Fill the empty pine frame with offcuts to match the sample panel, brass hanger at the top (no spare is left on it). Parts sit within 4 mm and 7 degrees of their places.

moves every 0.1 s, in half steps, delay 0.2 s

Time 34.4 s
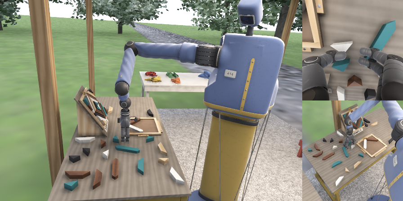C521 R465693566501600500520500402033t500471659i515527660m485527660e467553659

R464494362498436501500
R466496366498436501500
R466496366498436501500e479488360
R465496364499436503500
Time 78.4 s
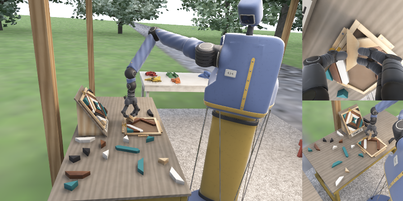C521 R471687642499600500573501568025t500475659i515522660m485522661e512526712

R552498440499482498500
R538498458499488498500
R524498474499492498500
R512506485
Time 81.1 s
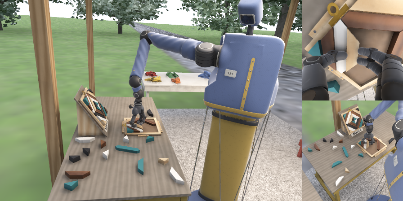C521 R485696624501600502559498581025t500475659i515522660m485522661e496533700

R503498501
hold
R502498499
Rt500508496i500494498m500494497
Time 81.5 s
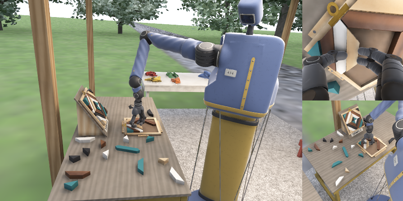C521 R485696624501600502559498581025t500475659i515522660m485522661e496534699

Rt500503499i500498499m500498499
R502494499t500499500i500501500m500501500
R502490499
R502484499
R499474494m500501500
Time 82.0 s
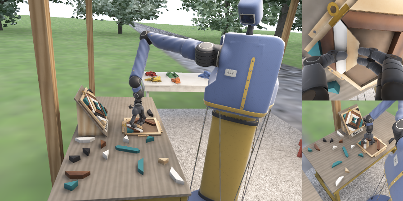C521 R485696624501600502559498581026t500475659i515523661m485523661e496534699

R492466486500502500500t500501500
R479472473
R467484457500502500500m500500499
R451494439500502500500e461532463
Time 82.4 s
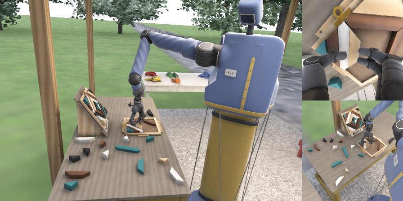C521 R483690622501600502560498580027t500474659i515523661m485524661e497532701

R437498421500504500500e451542451
R424498408501506502500
R419498399501506502500
R415496393498504501500
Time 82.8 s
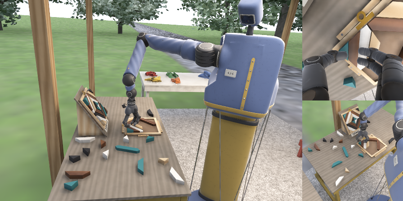C521 R471690608501600501562498579026t500475659i515523661m485523660e490538694

R412498392499504503500
R412498392499506503500
R411496390499506503500
R411496390499506503500
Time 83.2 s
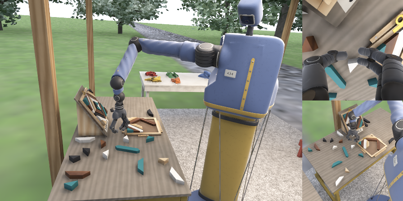C521 R454690588501600501564499577026t500475659i515523661m485523660e476546676

R412496392499506503500e450530397
R414496395499504503500
R412494392499504503500
R421498403499504503500
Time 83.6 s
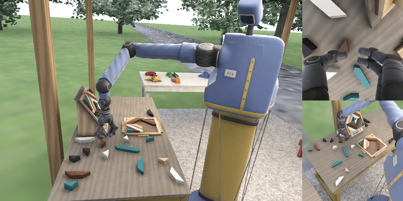C521 R433690562501600500568499573026t500475659i515523661m485523660e465553656

R433498419499504503500
R448498438500504504500
R462498453e488510439
R477504470499502503500e492506453
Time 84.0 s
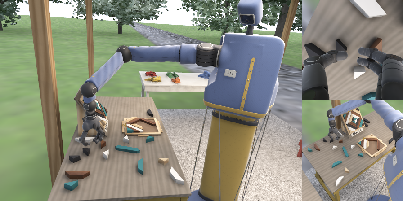C521 R418690543501600500570499572026t500475659i515523661m485523660e458559634

R487508482
R497512495
R502508499
R503502501
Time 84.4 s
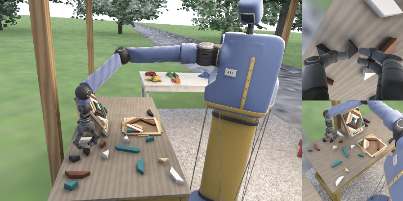C521 R411691535501600500571500570026t500475659i515523661m485523660e457560624

hold
hold
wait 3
R504496502
R505496504
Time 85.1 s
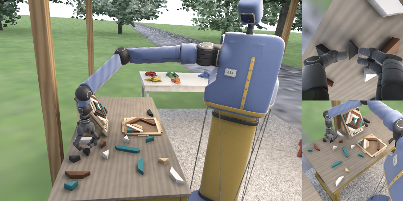C521 R411693535500600500571500570026t500475659i515523661m485523660e457561623

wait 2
R503496501
hold
R503498501
R503508501
R503520501
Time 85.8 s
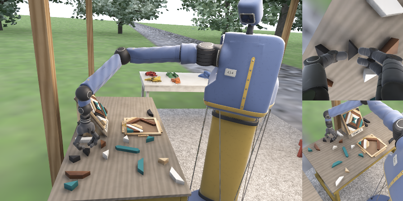C521 R411693535500600500571500570026t500475659i515523661m485523660e457561624

R502518499
R502510499t500504499i500495499m500496500
R503502501t500505499m500495500
R504500502i500494499m500495500
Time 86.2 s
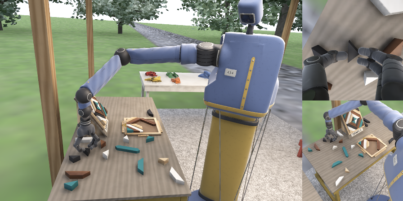C521 R411696535500600500571500570026t500475659i515523661m485523660e457562622

Rt500503500i500495500m500495500
Rt500498500i500500501m500495500
R503492501t500501499i500498499m500499499
R504484502t500505496i500496497m500497497
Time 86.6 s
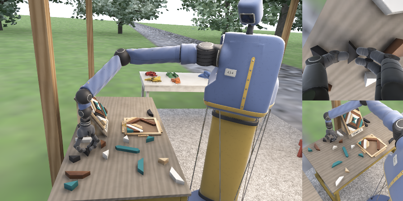C521 R411697535500600500571500570017t500479659i515519661m485518660e457562622

R507464507500498500500t500506497m500498498
R514446515500494500500
R526442526500486500500t500506498i500494498m500496499
R537454545500480500500t500507497i500493497m500495498
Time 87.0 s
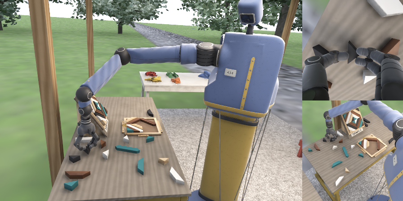C521 R411694536500600500571500571017t500479658i515519660m485517659e457561624

R551472563500472500500m500494498
R561488580499464498500t500508496i500492496m500494497
R570496598501456497500t500509495m500493497
R575498611501452497500
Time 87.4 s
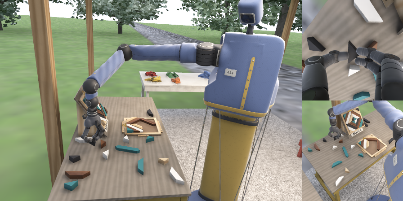C521 R420685547499600499557501582017t500479658i515519660m485517660e459556637

R575496618500450500500
R573496622500448500500e548474604
R569496624501448497500
R563498625501448497500
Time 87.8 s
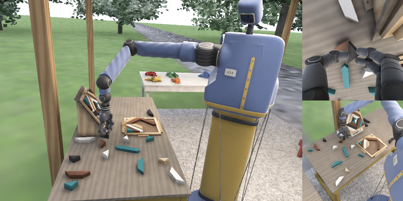C521 R435685571499600500523501597017t500479658i515519660m485517660e467550660

R557496627501448497500
R555498631501448497500e572474597
R550496631499448498500e580474599
R547496633499448498500e582466591
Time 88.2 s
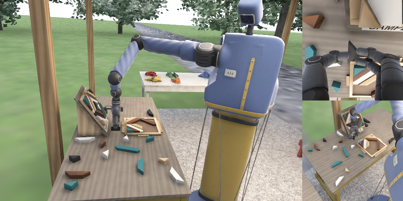C521 R448685598499600500484500599017t500479658i515519660m485517660e480542681

R542496636500448500500e576450573
R537500632500450500500e577454568
R528496626500454500500e569454554
R523496613499458498500e557458540
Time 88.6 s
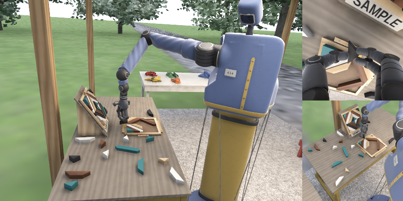C521 R457685624500600500452500588017t500479658i515519660m485517660e498534701

R515496573500474500500e526456512
R506498532500488500500e493458485
R502498511502494499500t500508496i500493497m500495498e475458471
R502498508502496499500t500506497i500494498m500496498e468458463
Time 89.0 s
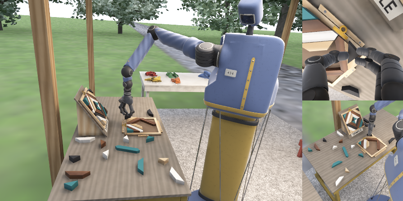C521 R461685647499600499429500570017t500479658i515519660m485517660e510523710

R504496510501496502500e469456461
R503496512e469454458
R505498511498496501500i500494497e467460454
R505498511500494500500e466460453
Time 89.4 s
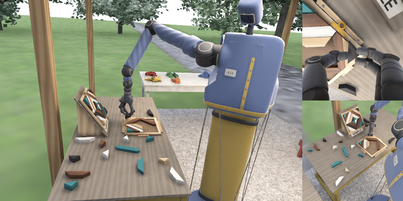C521 R462685650500600500426499567017t500479658i515519661m485517660e505513704

R503496512500496500500e469464453
R505496511498496501500e472468454
R505496511498496501500e471468452
R504498514500496500500e467474450
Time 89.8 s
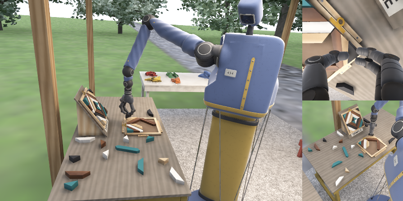C521 R462685652500600500424500565017t500479658i515519661m485517660e499503694

R504498514500496500500e466478448
R504496514498494501500e466478446
R504498514498494501500e465482444
R504502510500496500500t500507496m500495498e472496459
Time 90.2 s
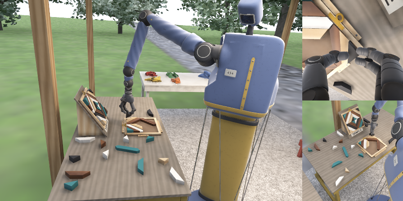C521 R462685655500600500421500562017t500479658i515519661m485517660e493496684

R503506505t500506497m500496498e480510479
R503506501
R504506502
hold
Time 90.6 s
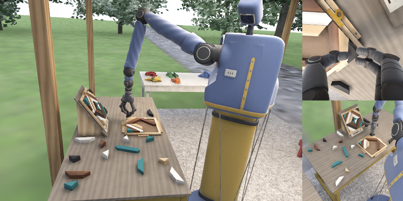C521 R463686657500600500420500560017t500479658i515519661m485517660e488493675

hold
hold
hold
hold
hold
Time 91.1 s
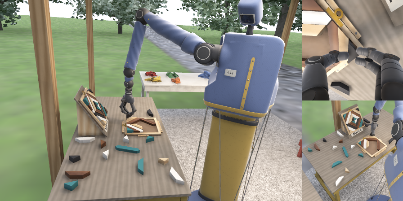C521 R463687657500600500420500560017t500479658i515519661m485517660e488494675

hold
hold
R502498499
hold
R502498499
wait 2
R500502500497498502500e489510490
R500508500495498503500e483514484
R502510499e485516488
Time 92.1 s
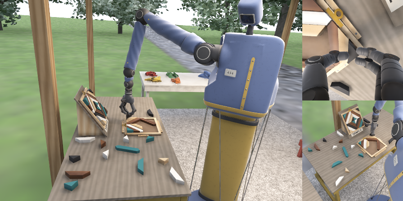C521 R462687657500600499420500560017t500479658i515519661m485517660e488494675

R502510499
R505512497
R508514498
R506514499
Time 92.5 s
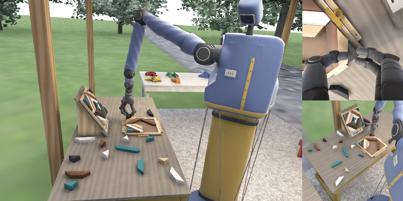C521 R462690656499600498419500559017t500479658i515519661m485517660e485495672

R503510498
R502510499
R501510502
R499506503501500502500
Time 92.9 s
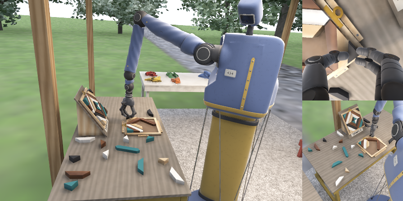C521 R463693656499600497419501559017t500479658i515519661m485517660e484498672

R501502502
hold
Rt500507496i500493497m500495498
Rt500506497i500494497m500496498
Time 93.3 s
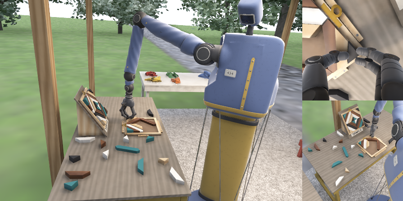C521 R463695656498600498419500559017t500479658i515519661m485517660e483500672

hold
Rt500505498i500495498m500497499
Rt500502499i500498499m500499499
R502496499t500499500i500501500m500501500
R502490499t500497500i500502500m500502500
R502484499t500496500i500504500m500504500
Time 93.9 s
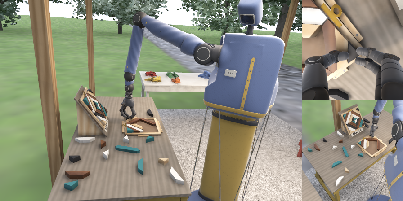C521 R463695656498600498419500559017t500479658i515519661m485517660e483500672

R506476494t500493500i500507500m500508500
R511472484500498500500t500495500e499486491
R519478467500494500500t500497500m500505500e491488477
R530490449500490500500i500502499e480500468
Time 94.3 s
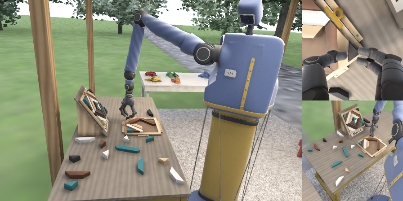C521 R463691655498600498419500559027t500473658i515524661m485523660e484498672

R539496426500486500500e471506452
R547496408500482500500e465508444
R557498387499480498500e464516445
R564498376499478498500e467526457
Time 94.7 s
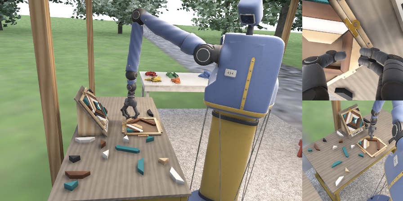C521 R469690642498600498415499552032t500472658i515527660m485526660e481495665

R567498369500476500500e472542477
R570498365500474500500
R570498365502474499500
R567498369502476499500
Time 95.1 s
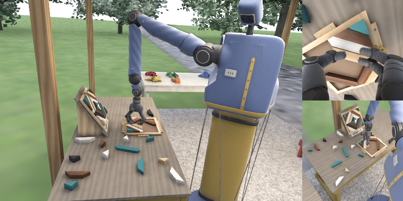C521 R481690619499600498408500539032t500472658i515527660m485526660e475499656

R557498387500480500500
R550498406500482500500
R546500415500484500500
R541500425500486500500
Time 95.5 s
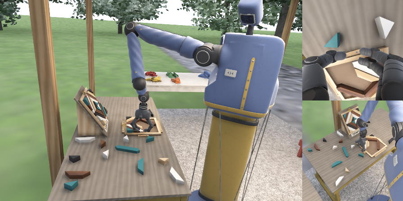C521 R494690592499600498402500522032t500472658i515527660m485526660e469518658

R535498434500488500500
R533498440502490499500
R533498440502490499500
R529498444501490502500e514640496
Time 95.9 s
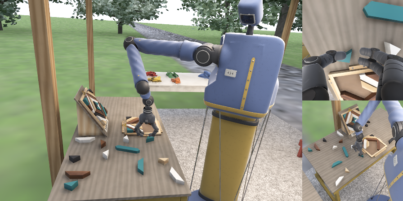C521 R504690574500600498401500510032t500472658i515527660m485526660e468544661

R525500456501492502500
R522500467501494502500
R518498472501494502500
R518498472
